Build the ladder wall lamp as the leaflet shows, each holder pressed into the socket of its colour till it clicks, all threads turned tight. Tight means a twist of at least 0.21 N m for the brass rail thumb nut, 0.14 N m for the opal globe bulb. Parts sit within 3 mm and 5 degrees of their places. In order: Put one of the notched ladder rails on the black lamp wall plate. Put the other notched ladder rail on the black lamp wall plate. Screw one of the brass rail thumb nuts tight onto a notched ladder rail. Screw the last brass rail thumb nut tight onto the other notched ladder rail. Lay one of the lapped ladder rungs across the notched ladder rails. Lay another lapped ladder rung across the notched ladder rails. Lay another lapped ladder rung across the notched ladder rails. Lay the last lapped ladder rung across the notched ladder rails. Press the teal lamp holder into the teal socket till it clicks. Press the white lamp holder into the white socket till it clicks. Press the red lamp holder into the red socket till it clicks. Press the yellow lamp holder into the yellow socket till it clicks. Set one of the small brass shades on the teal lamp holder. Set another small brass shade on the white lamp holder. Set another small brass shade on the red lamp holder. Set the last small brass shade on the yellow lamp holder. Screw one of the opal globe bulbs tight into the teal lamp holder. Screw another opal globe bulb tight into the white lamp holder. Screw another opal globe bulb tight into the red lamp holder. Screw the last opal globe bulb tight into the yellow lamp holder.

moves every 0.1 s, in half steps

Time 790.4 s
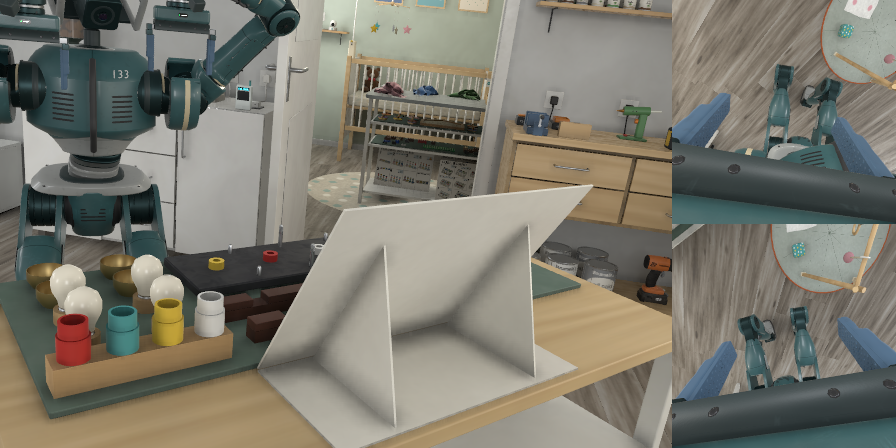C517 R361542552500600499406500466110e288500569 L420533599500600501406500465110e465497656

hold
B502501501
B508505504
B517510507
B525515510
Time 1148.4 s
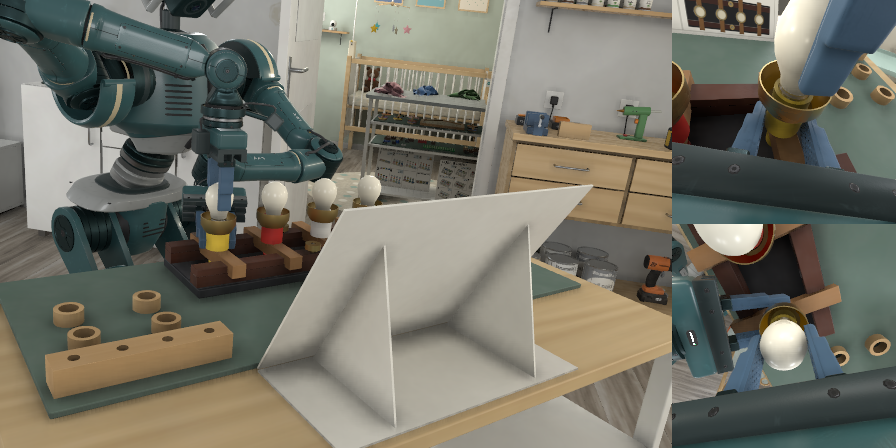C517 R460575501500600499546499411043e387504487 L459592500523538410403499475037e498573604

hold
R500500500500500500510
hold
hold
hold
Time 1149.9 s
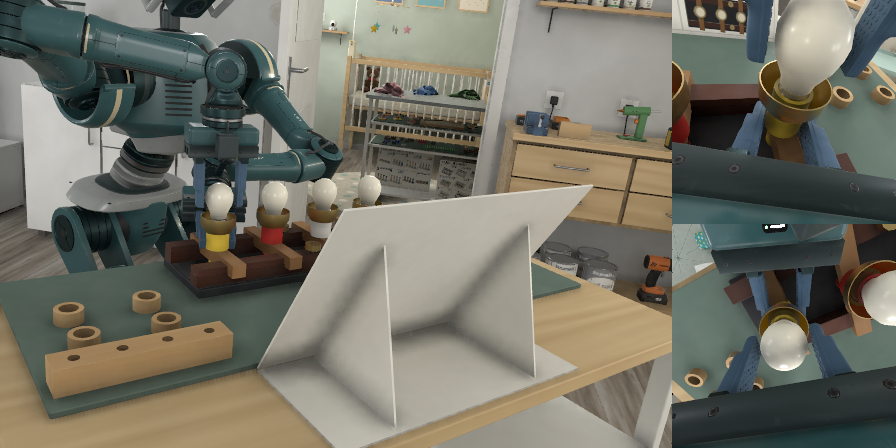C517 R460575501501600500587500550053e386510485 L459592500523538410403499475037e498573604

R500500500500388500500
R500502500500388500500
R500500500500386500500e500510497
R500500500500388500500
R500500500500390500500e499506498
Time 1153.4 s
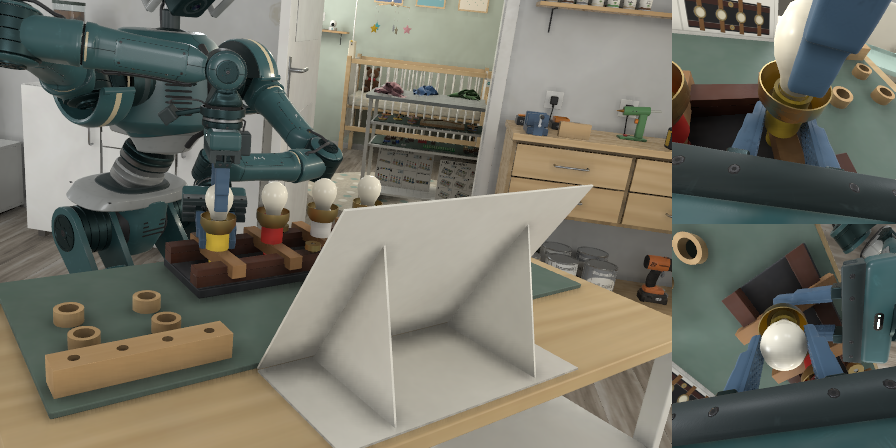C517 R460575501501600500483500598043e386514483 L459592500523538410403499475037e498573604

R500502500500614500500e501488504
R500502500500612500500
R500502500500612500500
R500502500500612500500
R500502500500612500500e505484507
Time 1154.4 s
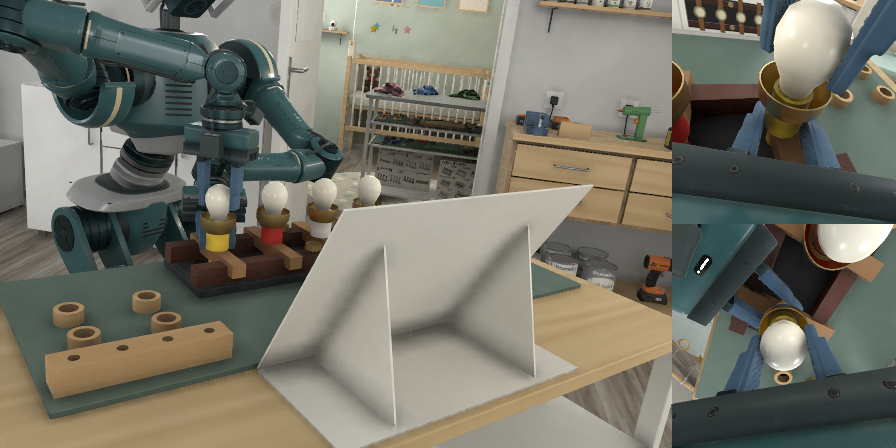C517 R460576501501600499593499463043e387507486 L459592500523538410403500475037e498574604

R500502500500612500500
R500502500500604500500
R500502500500566500500
R500500500500524500500
hold
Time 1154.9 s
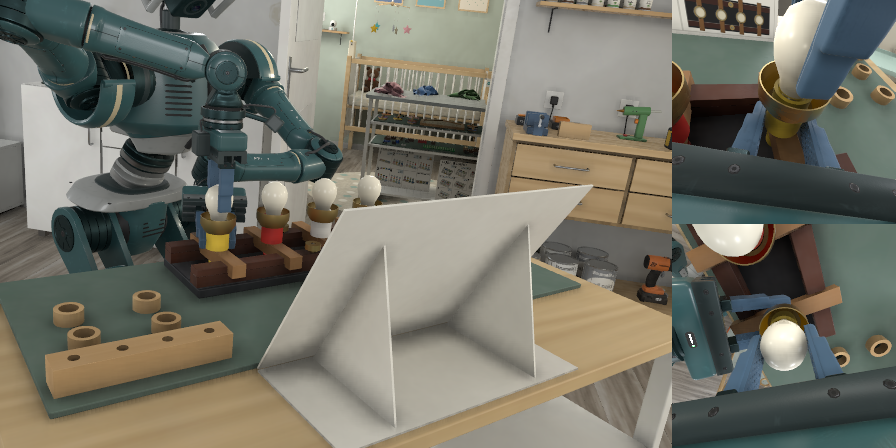C517 R460576501501600499546499411043e387505487 L459592500523538410403500475037e498574604

R500500500500500500500
R500500500500500500510
hold
hold
hold
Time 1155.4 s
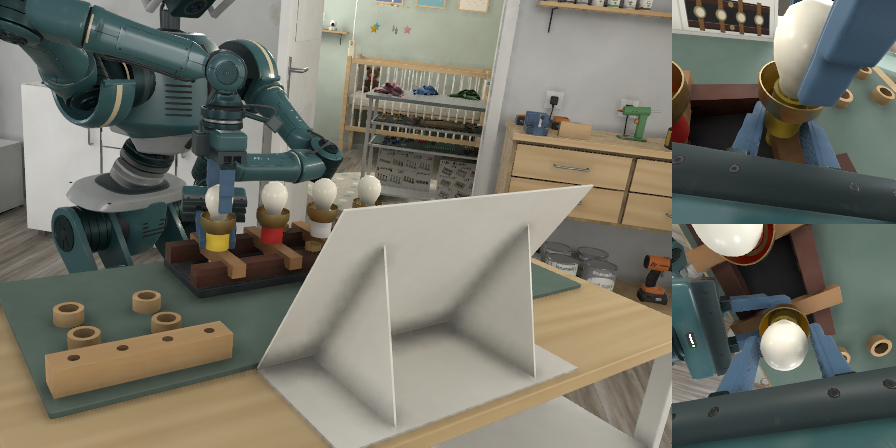C517 R460576501501600499546499411053e387505487 L459592500523538410403499475037e498574604

R500500500500492500500
R500500500500456500500
R500500500500418500500e500506497
R499500498500400500500
R500500500500396500500
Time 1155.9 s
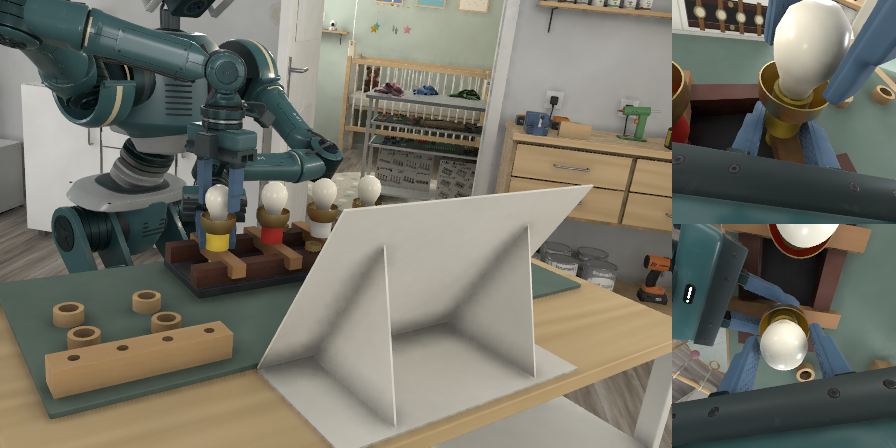C517 R460576501501600499589499454053e387506486 L459592500523538410403500475037e498573604

R500502500500394500500
R500500500500396500500e500510497
R500500500500396500500
R500500500500398500500
R500500500500396500500
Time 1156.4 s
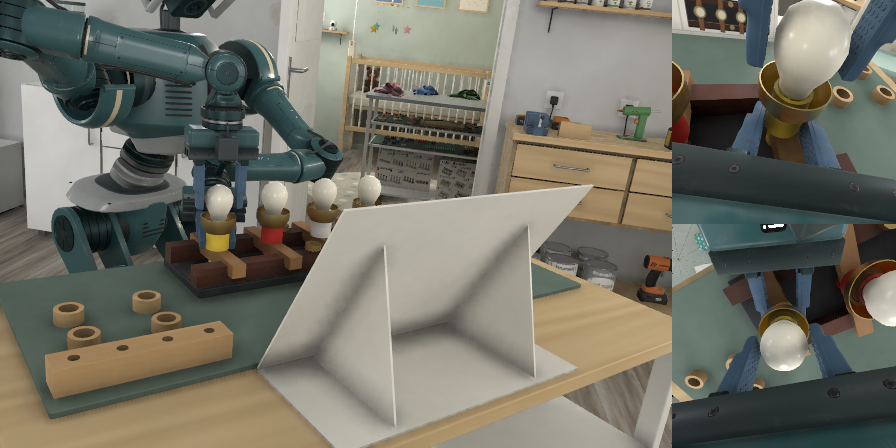C517 R460576501501600500588500548053e387510484 L459592500523538410403500475037e498574604

R500500500500396500500e500506497
R500500500500396500500
R500500500499394498500
R500500500500396500500
R500500500500396500500e502506499
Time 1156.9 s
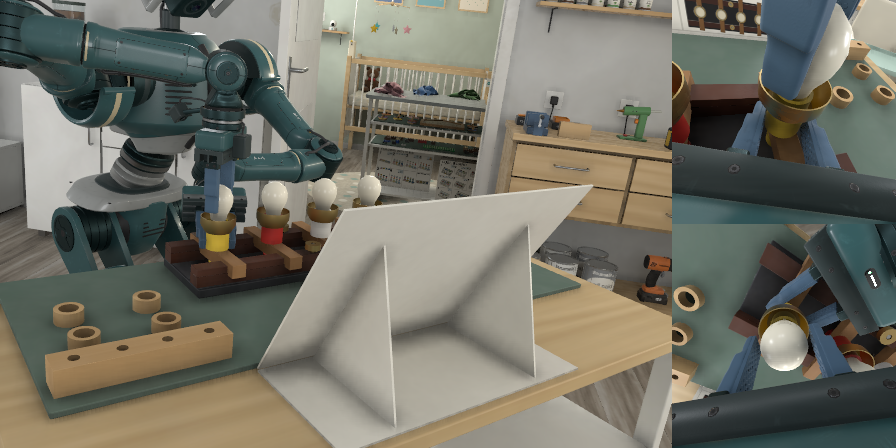C517 R460576501500600500509500600053e386513483 L459592500523538410403500475037e498573604

R500500500500394500500
R500500500500402500483
R500500500500438500500
hold
R500500500500498500500
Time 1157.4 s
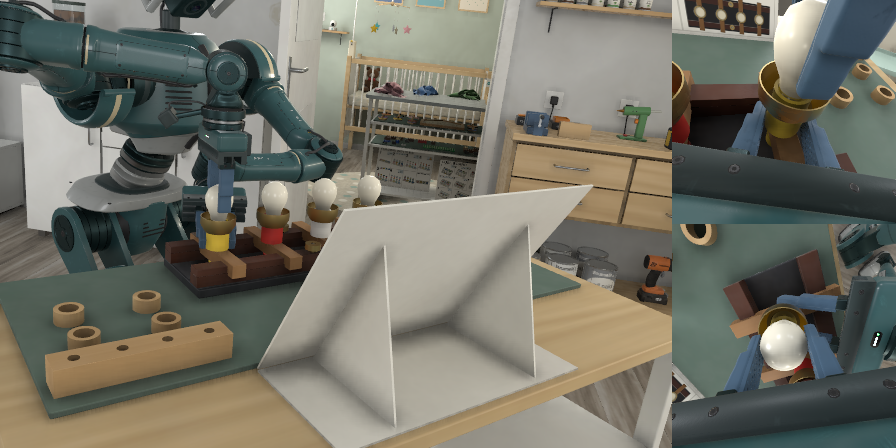C517 R460576501500600500454500589044e387515483 L459592500523538410403500475037e498573604

R500500500500506500500
R500500500500542500500
R500500500500580500490e500488503
R500500500500598500500
R500500500500602500500
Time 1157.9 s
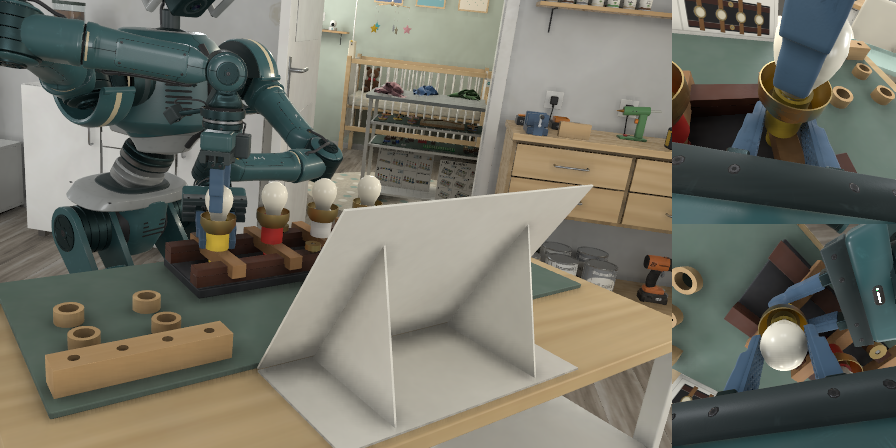C517 R460576501500600500511500599043e387513483 L459592500523538410403500475037e498573604

R500500500500602500500e501488504
R500500500500600500500
R500500500500600500500
R500500500500602500500
R500500500500602500500e502486506
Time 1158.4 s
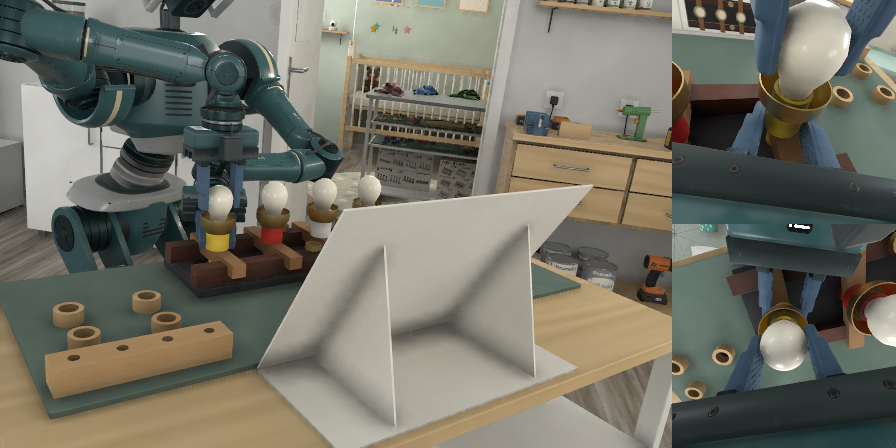C517 R460576501501600500587499549043e386511484 L459592500523538410403500475037e498573604

R500500500500596500500
R500500500500576500500
R500500500500556500500
R500500500500546500500
R500500500500544500500
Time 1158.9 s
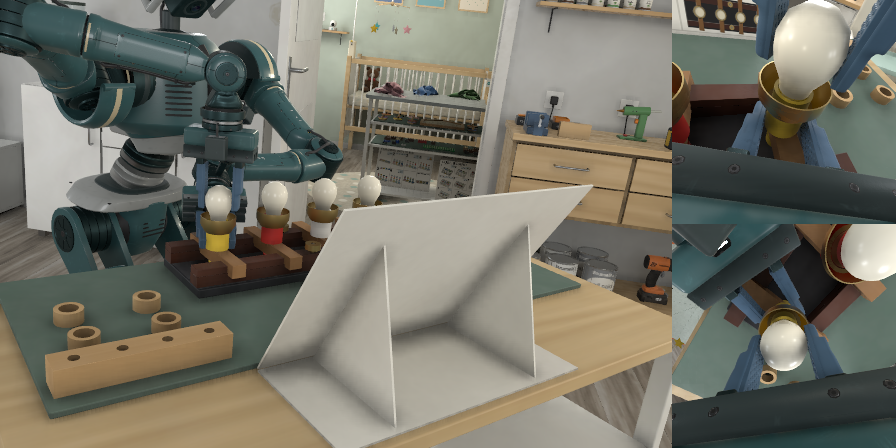C517 R460576501501600500600499491043e387509485 L459592500523538410403500475037e498574604

R500500500500542500500
R500500500500540500500
R500500500500528500500
L500500500
hold
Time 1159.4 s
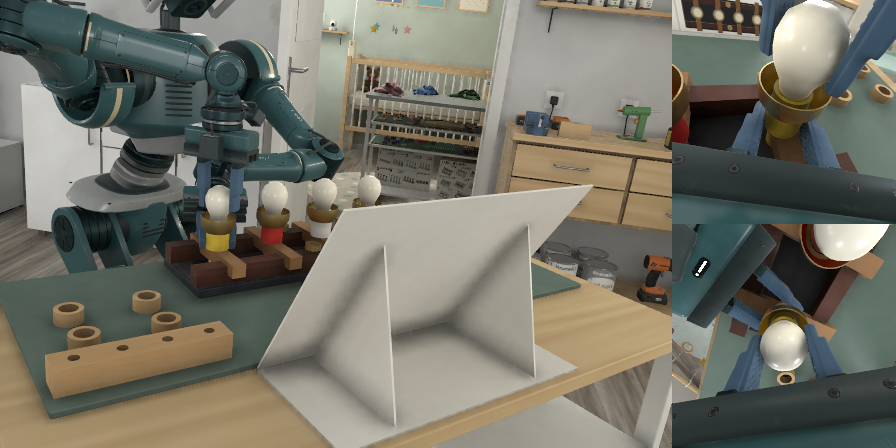C517 R460576501501600500595499470043e387508485 L459592500522538410403500477037e499573604

hold
R499500498500504500514 L500500500500496500519
hold
hold
hold
hold
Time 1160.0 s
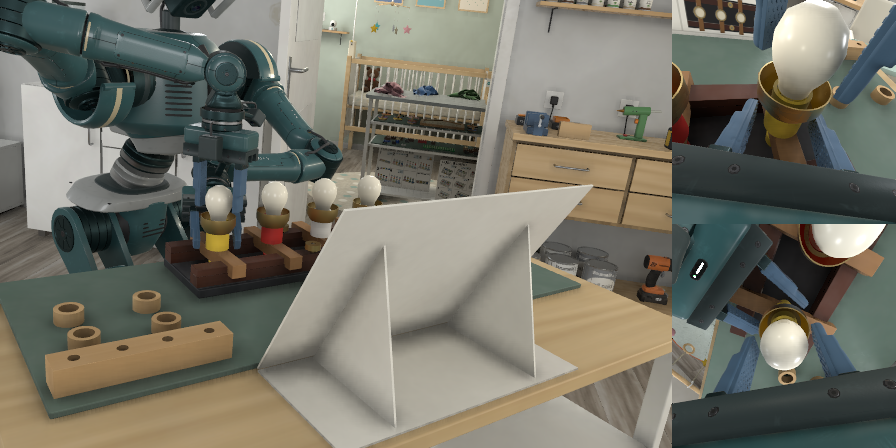C517 R460576501501600500595499468057e386508485 L459592500523538410403500475056e498574604

hold
R500486500e501488504 L498494511
R501464502 L492486530
R496444498 L489480547
R487432492 L486478554
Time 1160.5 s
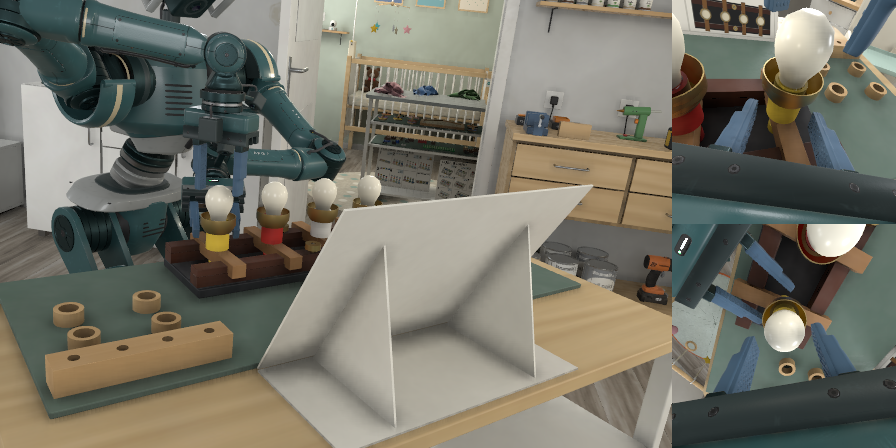C517 R459567501501600499595499468057e385505486 L457589508523538410403500475056e500574606

R468434479 L489474564e522496521
R444446461 L492468579e527492528
R428458450 L505468587e533494540
R423462446 L520468591e540492553
R433468454 L533470592e545488564
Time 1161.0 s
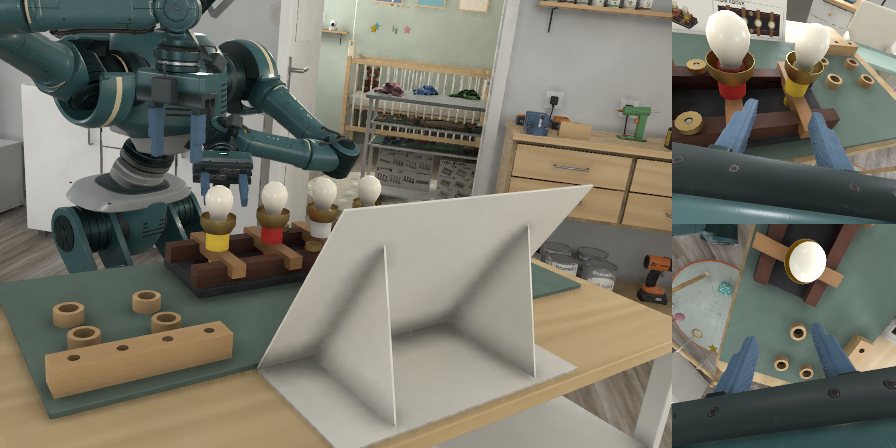C517 R442554489501600500595499468057e369508487 L458580530523538410403499475056e508573616

R451476466 L542470591e546484575
R471486479 L542476578e540484574
L533482557e530484560
R498500497 L521490534
L509496513
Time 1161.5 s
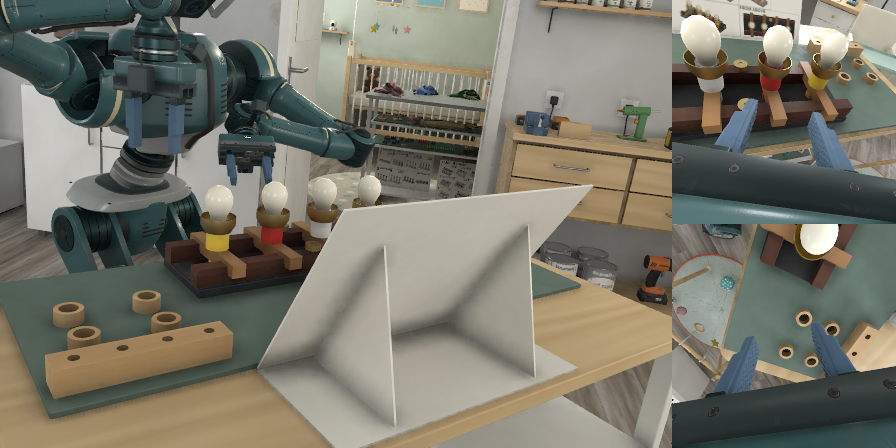C517 R437551485501600499595499468057e363511487 L467575546523538410403499475056e517569633

hold
hold
hold
hold
hold
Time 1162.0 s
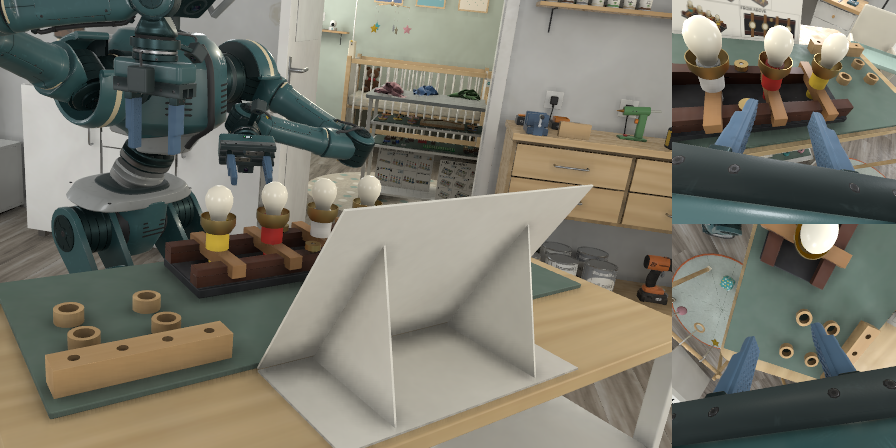C517 R437551485501600499595499468057e363511487 L467575546523538410403499475056e517569633

hold
hold
hold
hold
hold
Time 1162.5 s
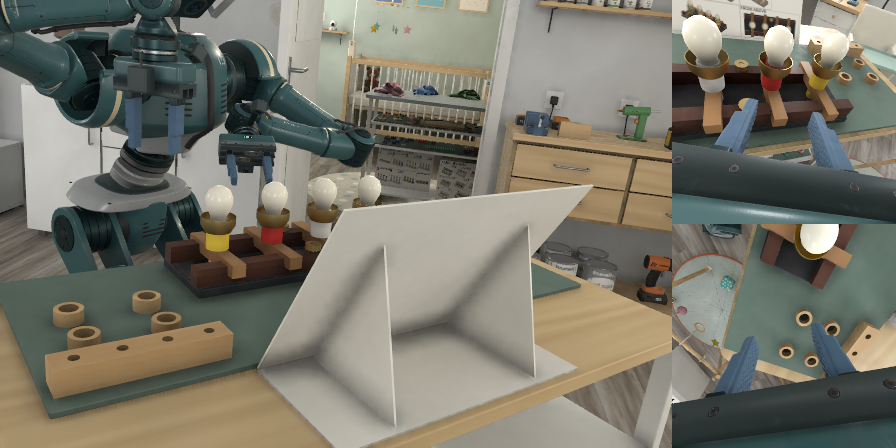C517 R437551485501600499595499468057e363511487 L467575546523538410403499475056e517569633

done
